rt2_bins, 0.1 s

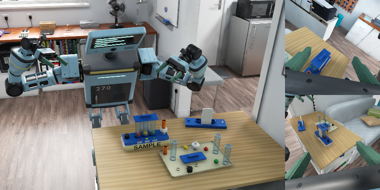R 305 -297 422, 58 70 -42, 81 -53 25, 110. L 479 244 384, 30 -84 -45, -90 -41 16, 99. Base. Camera 1800 -194 975, -87 21 -46, 23 97 1

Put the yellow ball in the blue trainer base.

0 128 128 128 128 128 128 0 136 132 111 134 131 140 101 128 128 128
